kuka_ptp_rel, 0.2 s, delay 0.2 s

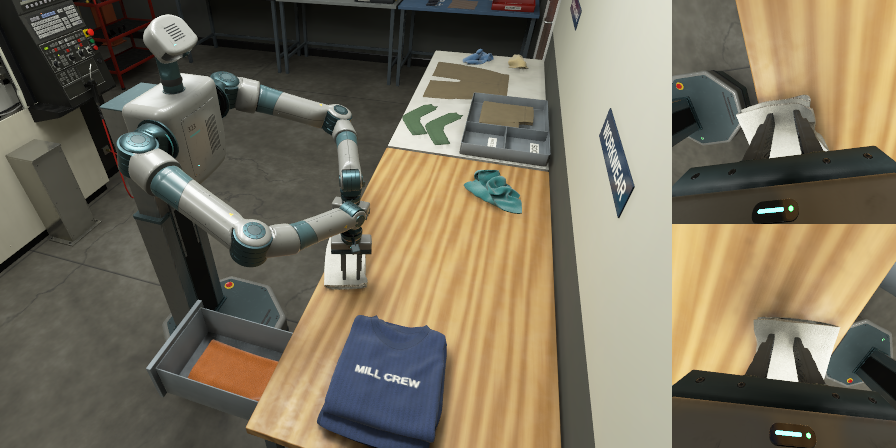R joints 72 19 -91 79 74 -80 -47, 659 -78 845, 0 0 -100, -95 -30 0, 35. L joints 69 27 -90 94 70 -82 -21, 600 105 844, 0 0 -100, 100 1 0, 36. Torso joints 787. Base. Camera 974 -1094 1941, -26 73 -63, 95 32 -2

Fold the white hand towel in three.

R: PTP_REL {A1 -0.42, A2 1.03, A3 0.20, A4 2.22, A5 -0.45, A6 -0.32, A7 3.73}
R: GRIP(35.5)
L: GRIP(35.9)
